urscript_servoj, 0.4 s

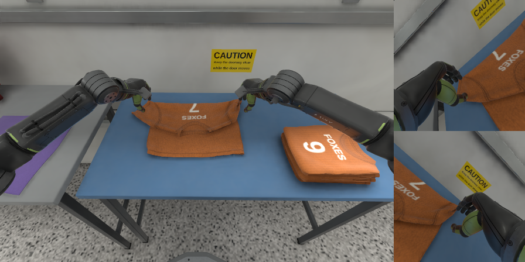R joints 73 44 -72 97 -137 59 -131, 620 -174 864, 24 5 -97, 96 16 24, 39, tips 15 20 124, 21 74 125, 4 74 125, -13 74 122, -28 76 109. L joints 63 44 -58 97 42 -61 38, 621 192 863, 25 -5 -97, -95 19 -26, 39, tips 15 -20 124, 21 -74 125, 4 -74 125, -12 -74 122, -27 -75 110. Torso joints 301. Base. Head 0 47. Camera 102 0 1269, 68 0 -73, 0 -100 0
servoj([1.2771, 0.7693, -1.2579, 1.6937, -2.3978, 1.0378, -2.2845]) # right
rq_move(153) # right
set_thumb([0.015, 0.020, 0.124]) # right
set_index([0.021, 0.074, 0.125]) # right
set_middle([0.004, 0.074, 0.125]) # right
set_ring([-0.013, 0.074, 0.122]) # right
set_little([-0.028, 0.076, 0.109]) # right
servoj([1.1025, 0.7631, -1.0093, 1.6886, 0.7321, -1.0697, 0.6662]) # left
rq_move(152) # left
set_thumb([0.015, -0.020, 0.124]) # left
set_index([0.021, -0.074, 0.125]) # left
set_middle([0.004, -0.074, 0.125]) # left
set_ring([-0.012, -0.074, 0.122]) # left
set_little([-0.027, -0.075, 0.110]) # left
set_torso([0.301])
set_base([0.000, 0.000, 0.0000])
set_head([0.0017, 0.8188])

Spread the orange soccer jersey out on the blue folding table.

servoj([1.2728, 0.7941, -1.2683, 1.8778, -2.4109, 1.2345, -2.1364]) # right
set_ring([-0.013, 0.073, 0.122]) # right
set_little([-0.028, 0.075, 0.110]) # right
servoj([1.0922, 0.7944, -1.0354, 1.8783, 0.6995, -1.2588, 0.8452]) # left
set_index([0.021, -0.074, 0.126]) # left
set_ring([-0.012, -0.073, 0.122]) # left
set_little([-0.027, -0.076, 0.109]) # left
set_torso([0.302])
set_base([0.000, 0.000, 0.0001])
set_head([-0.0003, 0.8199])
